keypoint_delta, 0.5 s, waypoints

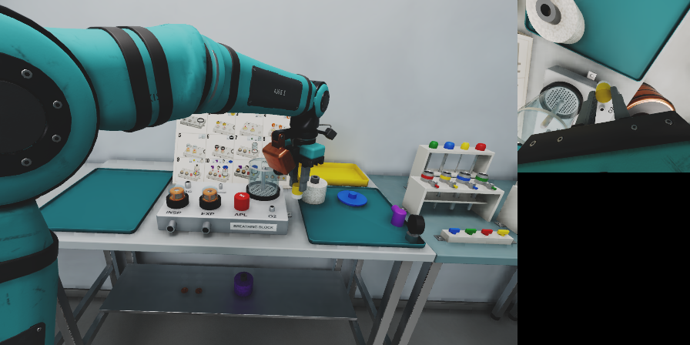R 120 316 631, 1 100 0, 61 0 -79, 26. Camera 436, 2 41 91, 100 -4 0

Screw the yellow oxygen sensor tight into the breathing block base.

R434511474511500478484500522
